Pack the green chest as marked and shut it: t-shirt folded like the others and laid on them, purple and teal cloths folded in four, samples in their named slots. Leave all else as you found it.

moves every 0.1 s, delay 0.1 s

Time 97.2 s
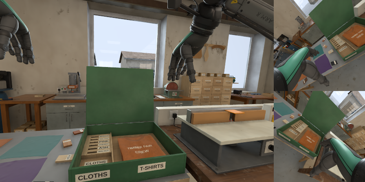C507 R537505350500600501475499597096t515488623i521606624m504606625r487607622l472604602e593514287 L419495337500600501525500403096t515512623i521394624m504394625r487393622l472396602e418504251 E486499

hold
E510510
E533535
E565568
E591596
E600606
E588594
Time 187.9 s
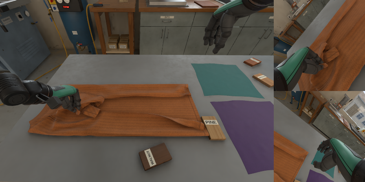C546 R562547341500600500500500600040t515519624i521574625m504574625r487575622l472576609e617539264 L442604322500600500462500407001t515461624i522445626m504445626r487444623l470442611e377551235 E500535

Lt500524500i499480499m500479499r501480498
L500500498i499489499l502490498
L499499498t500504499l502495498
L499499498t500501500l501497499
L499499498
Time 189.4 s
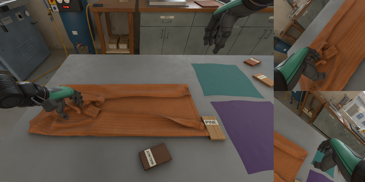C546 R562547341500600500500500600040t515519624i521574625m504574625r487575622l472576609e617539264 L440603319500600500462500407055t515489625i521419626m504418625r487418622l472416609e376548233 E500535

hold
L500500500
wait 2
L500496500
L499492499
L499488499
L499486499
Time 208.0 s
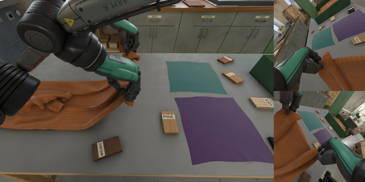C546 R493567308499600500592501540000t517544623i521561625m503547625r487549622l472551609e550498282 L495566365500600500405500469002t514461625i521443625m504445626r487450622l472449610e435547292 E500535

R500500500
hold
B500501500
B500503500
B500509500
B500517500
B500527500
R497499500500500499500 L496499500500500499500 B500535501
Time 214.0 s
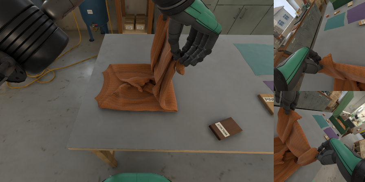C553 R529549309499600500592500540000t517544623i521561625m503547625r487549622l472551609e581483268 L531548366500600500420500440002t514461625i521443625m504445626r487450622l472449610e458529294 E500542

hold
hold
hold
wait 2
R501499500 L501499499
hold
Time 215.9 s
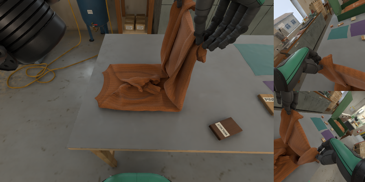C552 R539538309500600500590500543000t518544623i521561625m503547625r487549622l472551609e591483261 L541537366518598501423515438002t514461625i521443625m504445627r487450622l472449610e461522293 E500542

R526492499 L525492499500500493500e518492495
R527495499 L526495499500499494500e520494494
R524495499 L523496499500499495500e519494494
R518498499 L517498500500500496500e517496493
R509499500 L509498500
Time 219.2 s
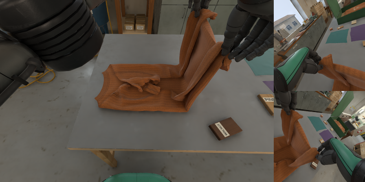C552 R555546309500600500590500543000t518544623i521561625m503547625r487549622l472551609e606491256 L556545366521598501423518439002t514461625i521443625m504445627r487449622l472449610e476521288 E500542

R474505500e479490512 L474505501500502504500
R471504500e475488513 L472504500500502504500
R470504500 L470505499500502504500
R472505499 L472505499500502504500
R474507500 L474507500500502503500
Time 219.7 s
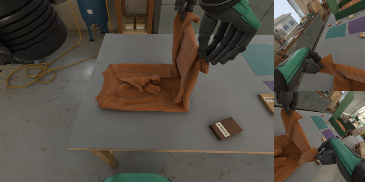C553 R542548309500600500590500543000t518544623i521561625m503547625r487549622l472551609e596486262 L543548366515599501420512441002t514461625i521443625m504445627r487449622l472449610e462521292 E500542

R477508500 L477508500500503503500
R478509500 L478509500500503504500
R478510500 L479509500499503504500
R478510500 L479510500499503504500
R479511500e479498509 L479511500500503504500
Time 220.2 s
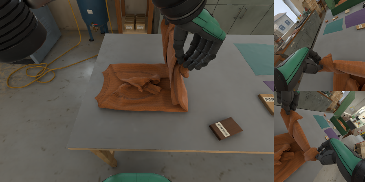C553 R530553309500600500590500543000t518544623i521561625m503547625r487549622l472551609e585485269 L532552366509600500417507445002t514461625i521443625m504445627r487449622l472449610e452523294 E500542

R480511500 L479512500500503504500
R480512500 L480512499500503504500
R480513500 L481512499500503504500
R480513500 L480513500500503503500
R481513500 L481513500500503503500
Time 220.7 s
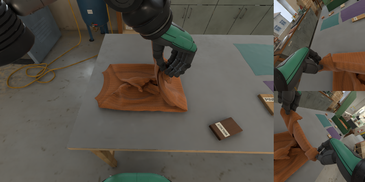C553 R520560310500600500590500543000t518544623i521561625m503547625r487549622l472551609e575486274 L521559366502600500414502449002t514461625i521443625m504445627r487450622l472449610e444525295 E500542

R481513500500499500500 L481514500500503502500
R481514500 L481514500500503501500
R482515499500498500500 L481515500500503500500
R482516500 L482515500
R482516500 L482516500500502500500
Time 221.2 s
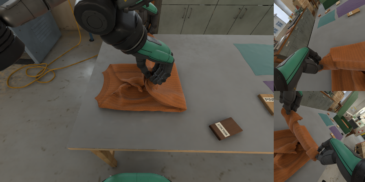C553 R511567309500600500590500544000t518544623i521561625m503547625r487549622l472551609e565489278 L512566367500600500411500454002t514461625i521443625m504445627r487450622l472449610e437530294 E500542

R483516500501499500500 L483517499499503500500
R483516500 L483517499499503500500
R484517500 L483516499500502500500
R484517499500499501500 L484516500500502500500
R484517499500498501500 L484517500500502500500
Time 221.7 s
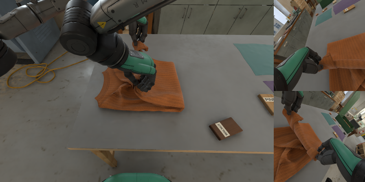C553 R502575310501600500589499545000t518544623i521561625m503547625r487549622l472551609e555493282 L503575367500600500410500457002t514461625i521443625m504445627r487450622l472449610e430535293 E500542

R484518500 L485518500500503500500
R485518500500499500500e486520510 L484519500e489507497
R485518500500499500500e490526513 L484519500500502500500e490506497
R485519500500498500500e493528513 L485519500500502500500
R486519500e490528511 L487518499500502500500
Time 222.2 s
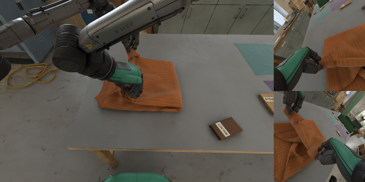C553 R494584310500600500588500547000t518544623i521561625m503547625r487549622l472551609e549501286 L495584367500600500408500461002t514461625i521443625m504445627r487450622l472449610e425539291 E500542

R487519499e492527510 L487518499500502500500
R489518499500499500500e494529509 L488518499
R490516500e495526507 L490516500500502500500
R492516500e496525506 L491516500
R492514500e498525505 L492514500500501500500
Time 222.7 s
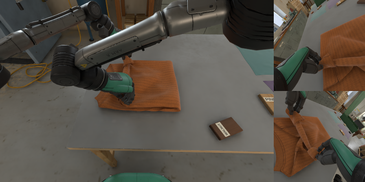C553 R488594310500600499587500549000t518544623i521561625m503547625r487549622l472551609e545515291 L490593367500600500407500464002t514461625i521443625m504445627r487450622l472449610e422543290 E500542

R494514499e498523504 L494513499500501500500
R494512499e496517502 L495512500500502500500
R496510499501499500500e496513501 L496510500
R497508500e497512501 L497509499
R498507500e499512501 L497506500
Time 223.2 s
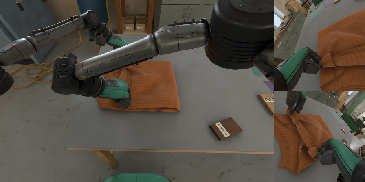C553 R485600310500600500587500549000t518544623i521561625m503547625r487549622l472551609e543526293 L487599367500600500406500466002t514461625i521443625m504445627r487450622l472449610e421547289 E500542

R498506500e500512501 L498505499
Re500508501 L499503500500501500500
hold
hold
hold
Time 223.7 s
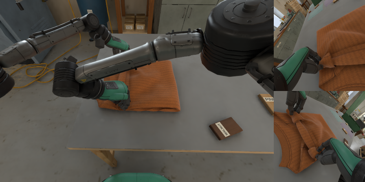C553 R485602310500600500587499549000t518544623i521561625m503547625r487549622l472551609e543530293 L486601367500600500406500467002t514461625i521443625m504445627r487450622l472449610e421548289 E500542

hold
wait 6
R498500499t499511495i500493497m501498498r500503500l500503501 L499499499t502481492i499508497m500505497r500498500l500498500
Rt498494500i500504500m500513501r499512501l498514502e500507500 L498499499t501499498i500495500m499492499r500490501l498488502
R497500499t497475501i500516500m499527501r499530502l499528501 L497499499t501520499i500481500m500484499r500473501l499473501
R497499499t497468502i500519501m500531502r499531500l501527499e501511501 L497500499t501527500i500478500m500480499r500471500l501471499
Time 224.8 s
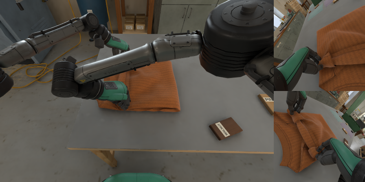C552 R484602310500600500587500549001t517542623i521563625m503553625r487556622l471559611e543531293 L485601367500600500406500467006t515461624i521440625m504441626r487443623l471441611e421548289 E500542

R497499498t498473501i500517500m501520499r501520498l501516499e501511501 L497500499t500527500i500480500m500483500r501479498
R498500499t500487500i500508500m501512499r501508498l502509498e500511500 L497499500t500513500i500490500m500487500l502491498
R497499499m501505499r501502499e499508499 L497497500i500497500m500493500
Rt500499500e499508499 L497499499m500497500
R498500498l500501500 L496501498
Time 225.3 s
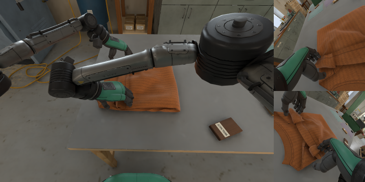C552 R483602309500600500587500549055t515512624i521582625m504582625r487582622l473584609e542536293 L484601367500600500406500467055t515489625i521418625m504418625r488418621l473416609e420548289 E500542

R497499500 L496499500
R497499499 L497499499
R497499498 L498499499
R497499498 L497499499
L497499499
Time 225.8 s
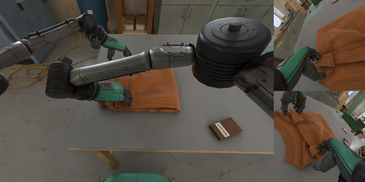C552 R482602309500600500587500549056t515512624i521582626m504582625r487582621l472584609e542537293 L482601366500600500406500467055t515489625i521418625m504418625r488417621l473416609e419548288 E500542

R498500499 L497499499
R497499499 L497499499
R497499499 L497499499
R497499499 L497499499
hold
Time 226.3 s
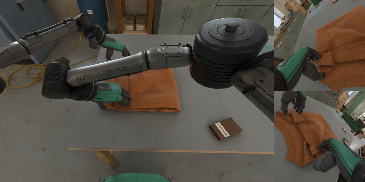C552 R480601308500600500587500549056t515512624i521582626m504582625r487582621l472584609e540537293 L481601366500600500406500467055t515489625i521418625m504418625r488417621l473416609e417548288 E500542

L499500500
hold
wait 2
R500495500 L500495500
R500490500 L500490500
R499485500 L499485500
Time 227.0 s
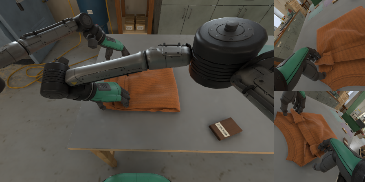C552 R480600308500600500587500549056t515512624i521582626m504582625r487582621l472584609e540537293 L480600366500600500406500467055t515489625i521418625m504418625r488417621l473416609e417548287 E500542

R499483500 L499484499
R499482500 L499483500
R499482499e500487500 L499483500
R499484500e500487500 L499485500
R499487500e498487499 L499488499
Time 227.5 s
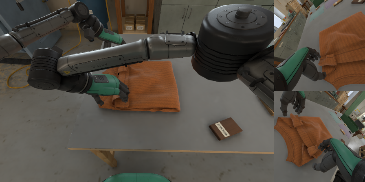C553 R479592308500600500587500549056t515512624i521582626m504582625r487582621l472584609e540532293 L480592366500600500406500467055t515489625i521418625m504418625r488417621l473416609e416544287 E500542

R499492500 L499492500
L500496500
R500500499
hold
hold
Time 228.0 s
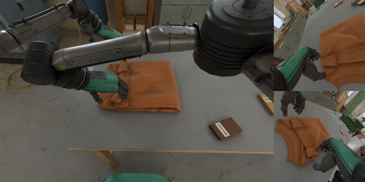C552 R479589308500600500587500549056t515512624i521582626m504582625r487582621l472584609e540529292 L480589366500600500406500467055t515489625i521418625m504418625r488417621l473416609e416543288 E500542

hold
R509498500499503503500t500504500i500496500m500496500r500496500l500496500 L509498499499501503500t500496500i500504500m500504500r500504500l500505500
R518497500498506506500t500505500i500495500m500495500r500495500l500495500 L519496499498502506500t500495500i500505500m500505500r500505500l500506500
R529495501496509508500t500505500i500495500m500495500r500495500l500495500e537492506 L531495498498503509500t500495500i500505500m500505500
R534495501495511509500t500501500i500499500m500499500r500497500l500497500e542482503 L536494498497503510500t499500500i500501500m500501500r500504500
R536494501495512510500t500506500i500497500m500499500r500498500e545476500 L537494497497504511500t500495499i500503499m500502499
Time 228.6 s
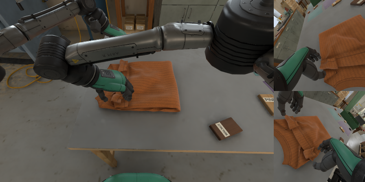C553 R485588308494600498590507543047t515516624i521578626m504577625r487578621l472580609e548528294 L486588365494600498405493469047t515484625i521423626m504423625r488422621l473421609e422541290 E500542

R534494500496511511500t500501500i500498500m500498500e544475496 L536492497497504511500t500499500i500501500m500501500
R530495499496510509500t500504500i500497500e540476493 L531496497497503510500t500495500i500503500m500502500
R524495500497508507500t500499500i500499500m500499500e532480492 L526495498498502507500t501489499i500506500m500504500
R514497499498505504500e518490495 L514497498499502504500t499500500i501500500m500501500
Rt500499500e507496498 L505499499500501502500t500503500i500498500m500499500
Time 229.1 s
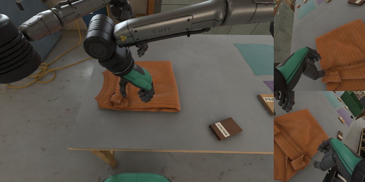C552 R500586308476597494593524526041t515519624i521575626m504575625r487576622l472578609e568517292 L501586364477597493406476475038t515479624i521427625m504425625r488424621l473422609e442536295 E500542

R499499500
hold
Lt500501500
B500496500
B501485499
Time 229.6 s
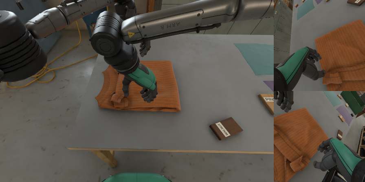C553 R501585308475597494594526524042t515518624i521575626m504575625r487576622l472578609e570515291 L503585364475597494407474476042t515481624i521425625m504425625r488424621l473422609e445535295 E500542

B503470498
B504455498
B505445498
B505439497
B505439497
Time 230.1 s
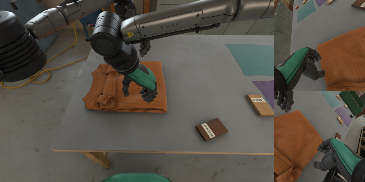C553 R501585308475597494594525524042t515518624i521575626m504575625r487576622l472578609e570515291 L503585364475597494406474476042t515481624i521425625m504425625r488424621l473422609e445535295 E500542

B504443497
B504453498
B503467498
B502483499
hold
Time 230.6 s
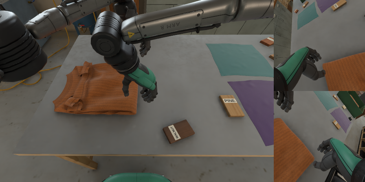C553 R500585308474596494593526524042t515518624i521575626m504575625r487576622l472578609e568515291 L502585364474596494407473476042t515481624i521425625m504425625r488424621l473422609e443535295 E500542

hold
hold
hold
hold
hold
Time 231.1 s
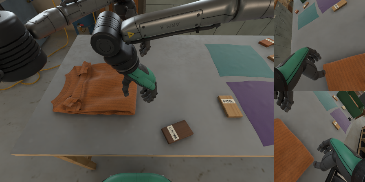C553 R501585308475597494594526524042t515518624i521575626m504575625r487576622l472578609e570515291 L503585364475597494406474476042t515481624i521425625m504425625r488424621l473422609e445535295 E500542

hold
hold
R498502500 L498502499
R498505500 L498505499
R496509501500501499500 L496509499500501499500
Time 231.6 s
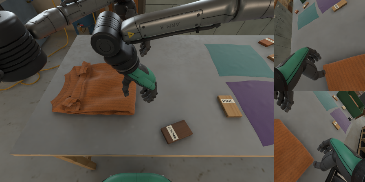C553 R501585308475597494594526524042t515518624i521575626m504575625r487576622l472578609e570515291 L503585364475597494406474476042t515481624i521425625m504425625r488424621l473422609e445535295 E500542

R494511501 L494512498
R493514502500502499500 L493514498500502498500
R494515501501502499500 L494514498
R495516501501501498500 L495515498501502498500
R496515501500501499500 L497515499
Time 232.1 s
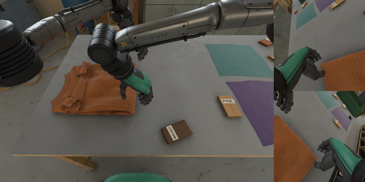C553 R498591309477597495595524522042t515518624i521575626m504575625r487576622l472578609e565518293 L500591363477597494406476478042t515481624i521425625m504425625r488424621l473422609e441539295 E500542

R497515500500501499500 L497516499500501499500
R498516500 L498516499
R498516500 L499516499
R498516500 L499516500
R499515499 L499515500
